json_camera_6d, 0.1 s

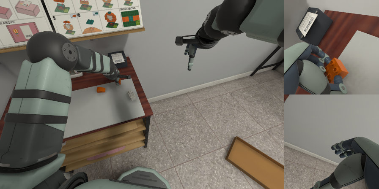R 183 -138 476, 0 61 79, 14 -79 60, 81, tips 13 -10 103, 18 89 104, 3 90 105, -11 90 102. L -151 -79 757, 0 61 79, 14 78 -61, 16, tips 14 -19 91, 14 -58 92, 5 -37 55, -8 -34 50. Base. Camera 1398, 0 -61 -79
{"right": {"position": [0.183, -0.138, 0.476], "rotation": [-0.991, -0.108, 0.084, 0.137, -0.785, 0.604], "gripper": 0.081, "thumb": [0.013, -0.010, 0.103], "index": [0.018, 0.089, 0.104], "middle": [0.003, 0.090, 0.105], "ring": [-0.011, 0.090, 0.102]}, "left": {"position": [-0.151, -0.079, 0.757], "rotation": [0.991, -0.105, 0.086, 0.136, 0.782, -0.608], "gripper": 0.016, "thumb": [0.014, -0.019, 0.091], "index": [0.014, -0.058, 0.092], "middle": [0.005, -0.037, 0.055], "ring": [-0.008, -0.034, 0.050]}, "base": [0.000, 0.000, 0.000]}

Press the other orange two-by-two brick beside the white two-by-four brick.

{"right": {"position": [0.183, -0.138, 0.476], "rotation": [-0.991, -0.109, 0.083, 0.137, -0.785, 0.604], "gripper": 0.081, "thumb": [0.013, -0.010, 0.103], "index": [0.018, 0.089, 0.104], "middle": [0.003, 0.090, 0.105], "ring": [-0.011, 0.090, 0.102]}, "left": {"position": [-0.192, -0.073, 0.718], "rotation": [0.949, -0.246, 0.196, 0.314, 0.748, -0.584], "gripper": 0.002, "thumb": [0.015, -0.031, 0.086], "index": [0.016, -0.045, 0.086], "middle": [0.005, -0.037, 0.054], "ring": [-0.008, -0.034, 0.048]}, "base": [0.000, 0.000, 0.000]}
